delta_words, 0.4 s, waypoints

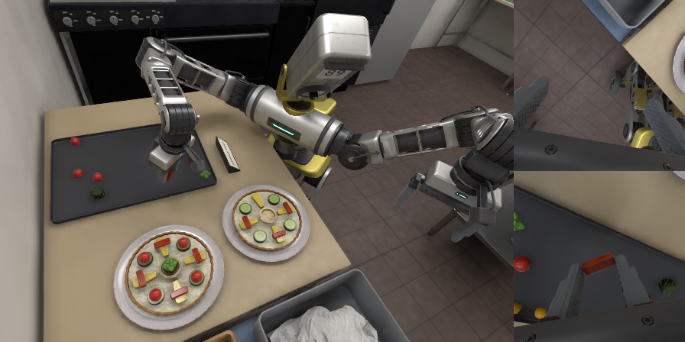R -155 589 493, -22 97 10, -44 0 -90, 37. L 412 441 307, 0 100 0, -84 0 54, 110. Base. Camera 675, 10 74 66, 99 -14 0

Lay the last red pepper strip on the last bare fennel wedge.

R right 142 near 10 cw 26 close 1 L right 0 B500500500
